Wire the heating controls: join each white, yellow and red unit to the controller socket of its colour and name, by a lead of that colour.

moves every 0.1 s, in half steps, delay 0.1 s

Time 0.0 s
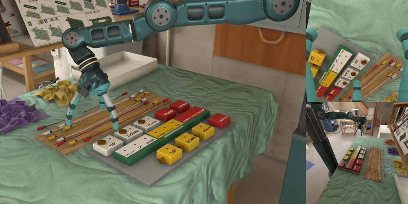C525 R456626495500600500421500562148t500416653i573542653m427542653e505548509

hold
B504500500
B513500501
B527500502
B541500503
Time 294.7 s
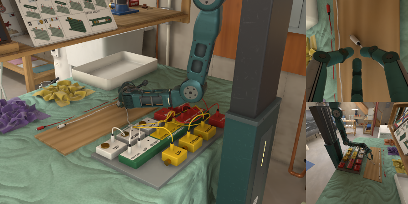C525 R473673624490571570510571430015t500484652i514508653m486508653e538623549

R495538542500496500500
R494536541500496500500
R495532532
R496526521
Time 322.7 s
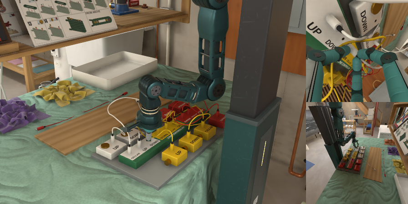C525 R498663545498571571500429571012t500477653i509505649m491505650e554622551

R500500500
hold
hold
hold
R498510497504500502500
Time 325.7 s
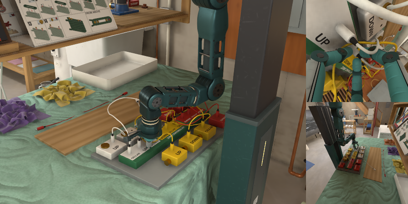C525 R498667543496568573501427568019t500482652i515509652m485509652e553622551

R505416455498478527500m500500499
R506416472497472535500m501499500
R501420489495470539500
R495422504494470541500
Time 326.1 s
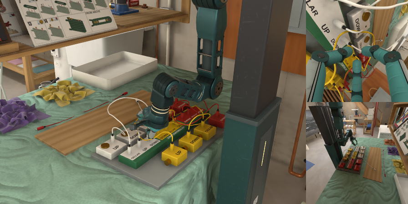C525 R498648535466565568505429570021t500482652i516509653m483510653e555621558

R489428509494472538500
R491454507497482525500
R494482502
R499496498501498502500
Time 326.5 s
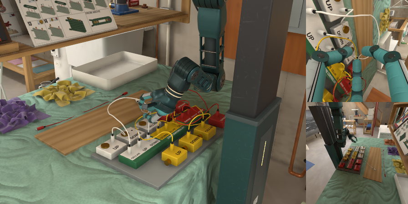C525 R496638536446559560507433573021t500482652i516509653m484509653e558619566

hold
hold
R484480515516488510500t500502500i498499500m502499500
R467458529532474521500t500504499i494497498m506497498
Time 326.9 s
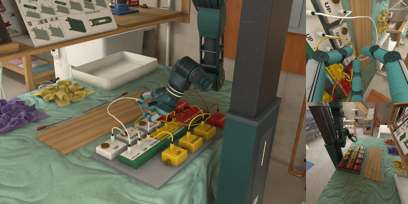C525 R495638535445558560507432573020t500482652i516509653m484509653e558619567

R458446544543472525500t500502500i498499499m502499499
R454444554546478522500
R452440568552486517500
R452438581554494513500
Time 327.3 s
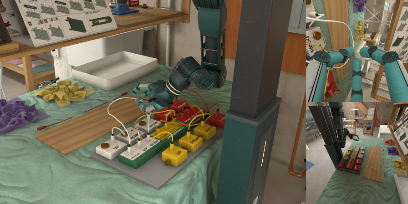C525 R485624547426525562509411546015t500484652i514508652m486508652e563617571

R454440593555502508500
R458444602552510502500
R462452607551514493500
R466460609550518486500
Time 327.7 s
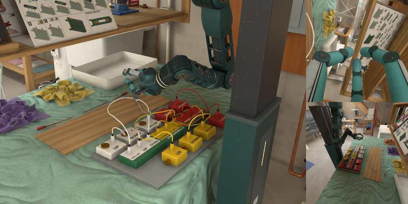C525 R477613565428501569512402514016t500484652i514508652m486508652e572617561

R472472604549516479500
R479482599549514472500
R485494588545512467500
R491502579541510462500
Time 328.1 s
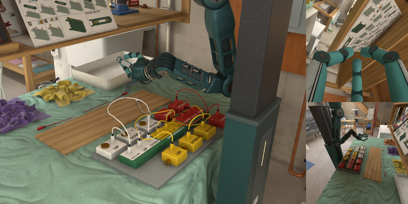C525 R472607587434487574494403478016t500484652i514508652m486508652e570619549

R493510569539508459500
R497516564536506456500
R499522557532504454500
R503526552531502452500
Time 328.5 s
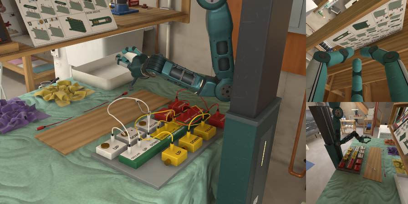C525 R471609601433487573465419454016t500484652i514508652m486508652e566620544

R506530546528502452500
R509534544527502450500
R509536541526500449500
R508538539525498447500
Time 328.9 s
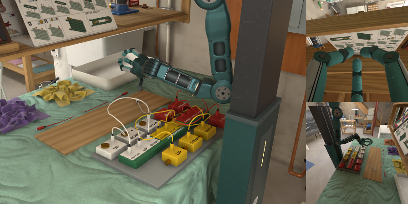C525 R472616610431496572441447440016t500484652i514508652m486508652e564620541

R510542538522498447500
R511544537520500448500
R513546536519498447500
R512546534516498446500
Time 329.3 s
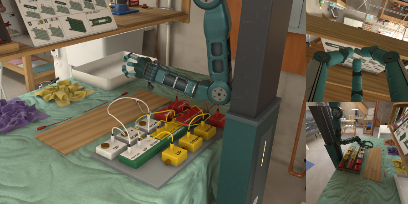C525 R474625618431511571428482433016t500484652i514508652m486508652e562621540

R512548534515498445500
R513550533513496446500
R513554533512496444500
R513554533511496446500
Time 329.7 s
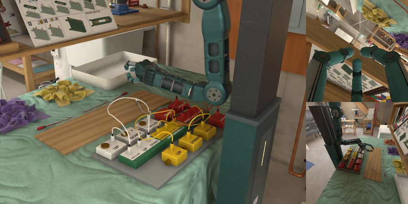C525 R477636625437530572430518431016t500484652i514508652m486508652e558621540

R513554533509496444500
R515554532508496443500
R515556532507496444500
R514558530505494445500
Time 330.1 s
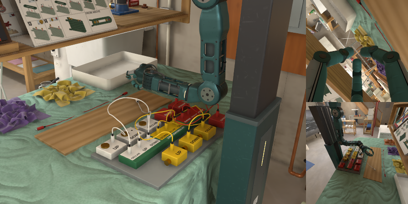C525 R481648632451549572446549431016t500484652i514508652m486508652e553622542

R514558530504494443500
R512556528504494443500
R510556528501492443500
R508556527501490443500
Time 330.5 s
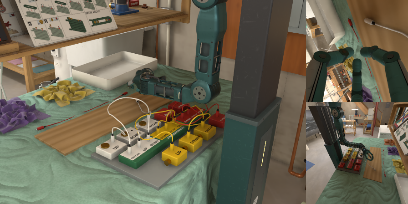C525 R484662639474564572478568431016t500484652i514508652m486508652e547622546

R504554525499490444500
R503550520500490449500
R500530513500492467500
hold
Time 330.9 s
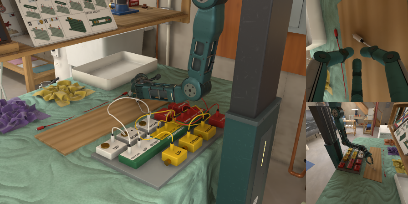C525 R486672643492570571505571430016t500484652i514508652m486508652e540622552

hold
R502500499
hold
R500504503
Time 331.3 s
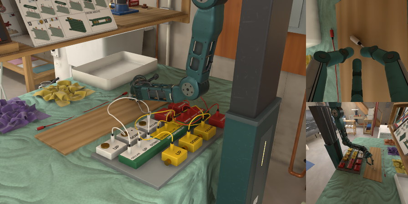C525 R486672643493571571507571430016t500484652i514508652m486508652e540622552

R498518520500498500500
R499536537500496500500
R498542542500496500500
R495538539500496500500
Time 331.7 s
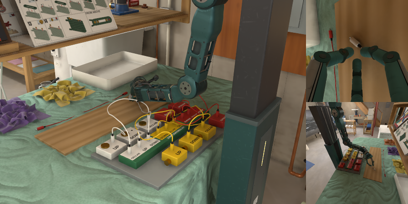C525 R485678649491570570509571430016t500484652i514508652m486508652e536621556

R495530529
R498524520
R499514508
hold
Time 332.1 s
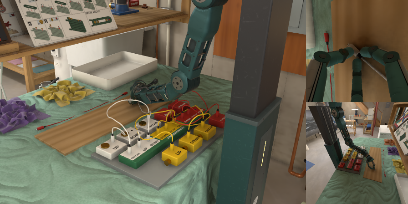C525 R485683654491570571509571430015t500484652i513508652m487508651e531619562

Ri501501501m499501501
hold
hold
Ri501501502m499501502
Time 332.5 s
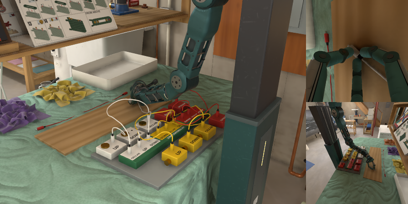C525 R485682654491570571509571430015t500484652i513508652m487508652e531619562

R500506500
Ri502501502m498501502
hold
hold
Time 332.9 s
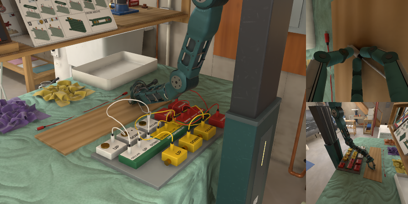C525 R485682654491570571509571431014t500484652i513507653m487507652e531619562

Rt500492500i491495497m509495497
Ri482490488m518490488
Ri483490489m517490489
Ri487494491m513494491
